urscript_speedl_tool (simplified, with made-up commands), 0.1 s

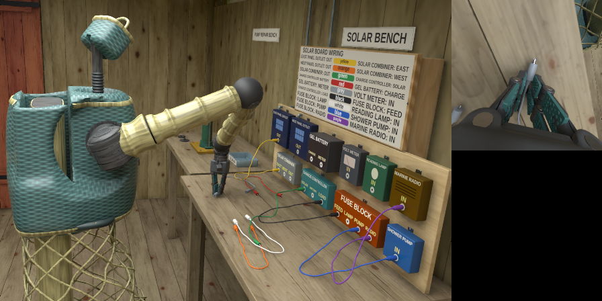R 2 703 1912, -3 100 -9, -94 0 34, 13. Base. Camera 726, 1 26 97, 100 -5 0

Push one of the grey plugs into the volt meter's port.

speedl(in_tool([0.039, -0.004, -0.185, 0.03, 0.00, -0.35]), a=5)
rq_move(255)
set_base([0.000, 0.000, 0.00])
